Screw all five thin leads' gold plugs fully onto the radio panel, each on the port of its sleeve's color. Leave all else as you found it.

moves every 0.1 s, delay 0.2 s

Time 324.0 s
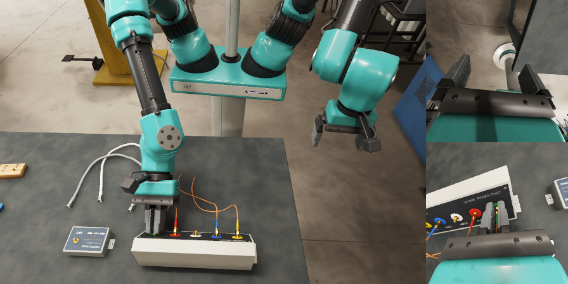C547 R463642313496558418403518517008 L573622360501600500401501514094

R500500500499528461510
R500500500500514480508
R499500500500499501500
R499500500501485522500
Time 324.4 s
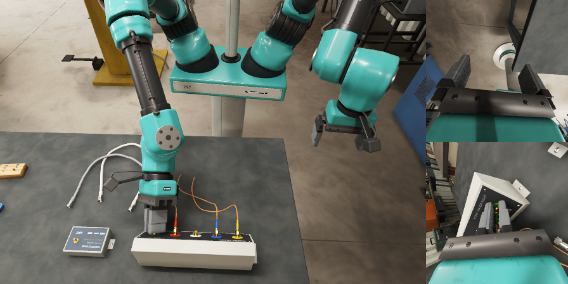C547 R463642313496558419443565550016 L573622360501600500401501514094

R500500500502474536500
R501500500502470541500
R500500500502470543500
R500500500502470543500
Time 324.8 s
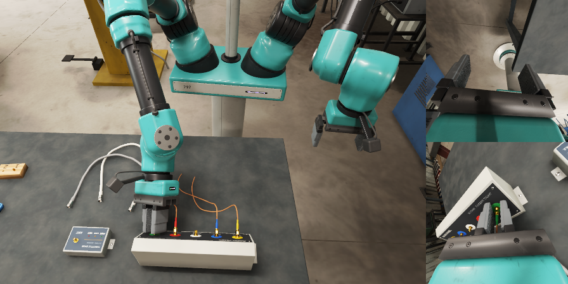C547 R463642313496558419413537531016 L573622360501600500401501514094

R500500500502469542500
R500500500502469542500
R500500500502470542500
R500500500502470542500
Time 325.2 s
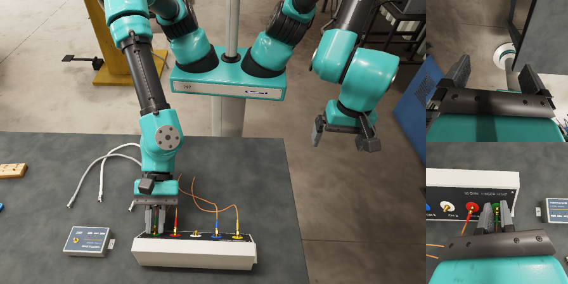C547 R463642313496558419404474487016 L573622360501600500401501514094

R500500500502470542500
R500500500502470542500
R500500500502470542500
R500500500502469543500
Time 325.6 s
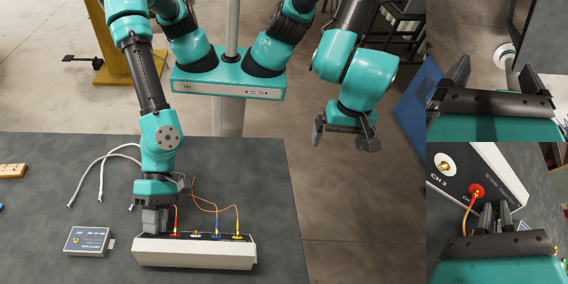C547 R463642313496558419453427450016 L573622360501600500401501514094

R500500500502469543500
R500500500502470542500
R500500500502473538485
R500500500501486520500
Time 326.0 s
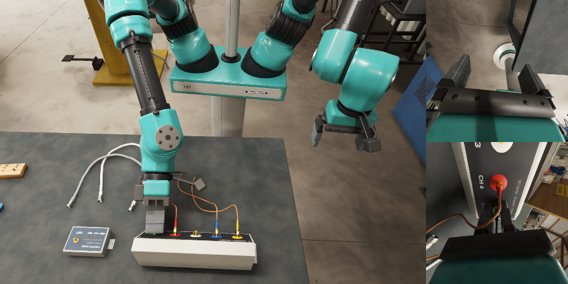C547 R463642313496558419531423444016 L573622360501600500401501514094

R500500500500501499500
R500500500499515478500
R500500500498526464500
R500500500498530458500
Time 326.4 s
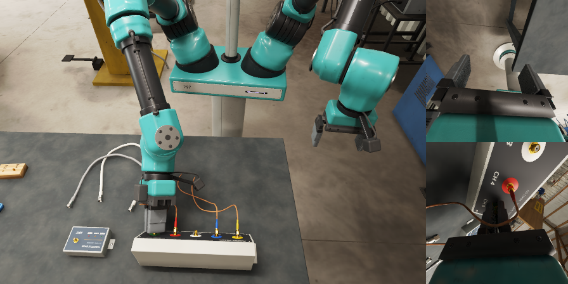C547 R463642313496558419551431448008 L573622360501600500401501514094

R500500500498530458500
R500500500498530458500
R500500500498531457500
R500500500498530458500
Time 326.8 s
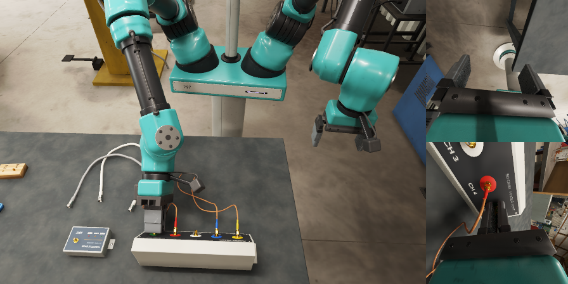C547 R463642313496558419477420444008 L573622360501600500401501514094

R500500500498530458500
R500500500498530458500
R500500500498531457500
R500500500498531457500
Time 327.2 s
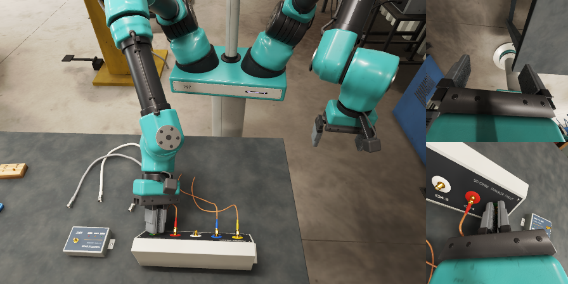C547 R463642313496558418415455473008 L573622360501600500401501514094

R500499500498530458500
R500499500498530458500
R499499500498530458500
R499499500498531457500
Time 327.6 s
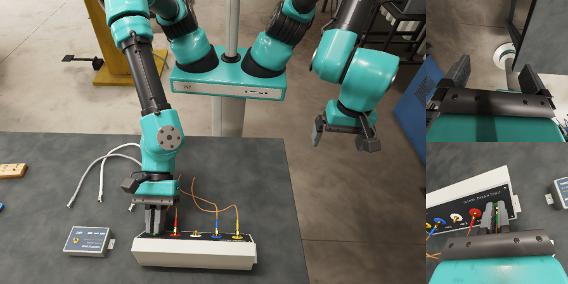C547 R463642313496558418403517517008 L573622360501600500401501514094

R499499500498529460500
R499500500499518475500
hold
R499500500500501499500
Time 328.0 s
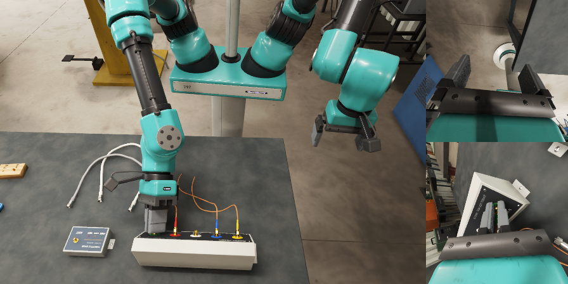C547 R463642313496558418444566550008 L573622360501600500401501514094

hold
hold
R499500500500497504510
R499500500501492511508
R500500500502483524500
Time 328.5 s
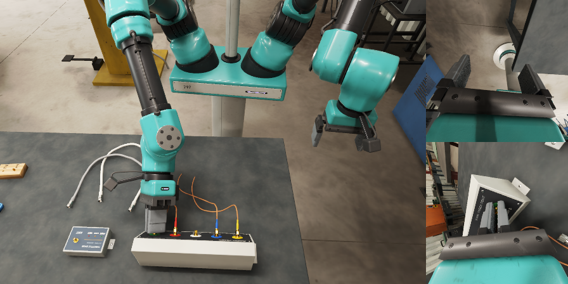C547 R463642313496558418448568551008 L573622360501600500401501514094

R500500500502474536500
R500500501502471541500
R500500501502470542500
R500500500502469543500
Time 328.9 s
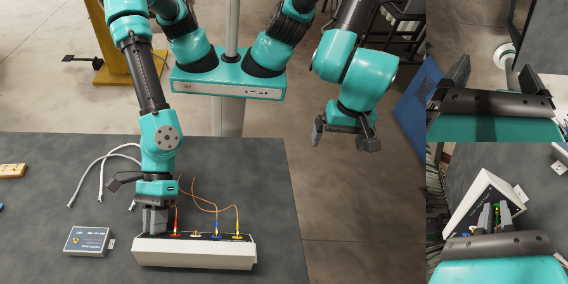C547 R463642313496558419423550540016 L573622360501600500401501514094

R500500499502469543500
R500500500502470542500
R500500500502470542500
R500500500502470542500
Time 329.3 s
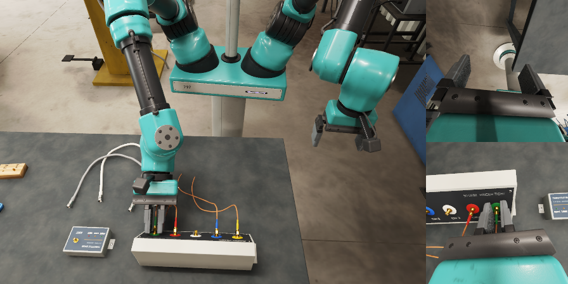C547 R463642313496558419402482492016 L573622360501600500401501514094

R500501500502469542500
R500500500502470542500
R500500500502470543500
R500500500502469543500
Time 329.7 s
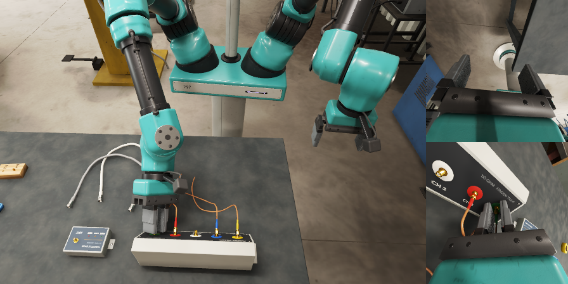C547 R463642313496558419445431454016 L573622360501600500401501514094

R500500500502469542500
R500500500502470542500
R500500500502473538485
R500500500501485521500
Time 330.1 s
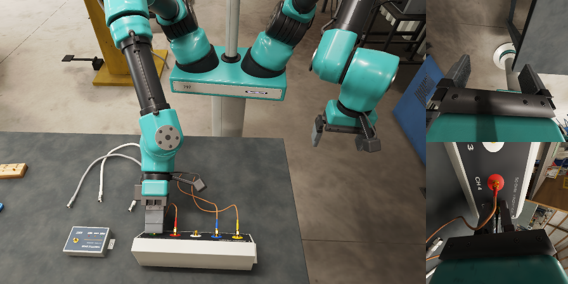C547 R463642313496558419521421443016 L573622360501600500401501514094

R500500500500501499500
R500500500499516478500
R500500500498525464500
R500500500498529459500
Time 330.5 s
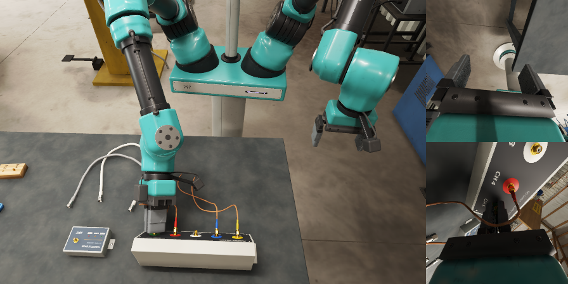C547 R463642313496558419555434450008 L573622360501600500401501514094

R500500500498530458500
R500500500498531457500
R500500500498531457500
R500500500498530458500
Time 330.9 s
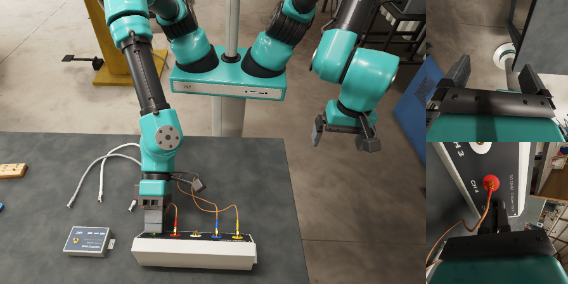C547 R463642313496558418487419443008 L573622360501600500401501514094

R500500500498530458500
R500500500498531458500
R500499500498531457500
R500499500498530458500
